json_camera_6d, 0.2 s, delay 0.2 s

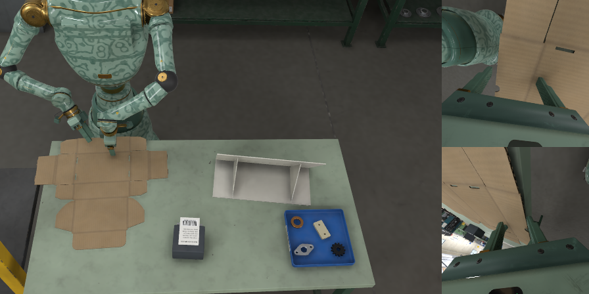R -581 -44 2022, 47 79 39, -9 -39 92, 47. L -478 -17 2028, -9 44 89, 6 90 -44, 94. Base. Camera 1699, 7 -58 -81
{"right": {"position": [-0.581, -0.044, 2.022], "rotation": [-0.879, 0.464, 0.109, -0.092, -0.391, 0.916], "gripper": 0.047}, "left": {"position": [-0.478, -0.017, 2.028], "rotation": [0.994, -0.012, 0.104, 0.057, 0.897, -0.438], "gripper": 0.094}, "base": [0.000, 0.000, 0.000]}

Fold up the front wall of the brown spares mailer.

{"right": {"position": [-0.578, -0.037, 1.998], "rotation": [-0.902, 0.420, 0.103, -0.091, -0.416, 0.905], "gripper": 0.046}, "left": {"position": [-0.478, -0.017, 2.034], "rotation": [0.995, -0.008, 0.097, 0.050, 0.896, -0.441], "gripper": 0.093}, "base": [0.000, 0.000, 0.000]}
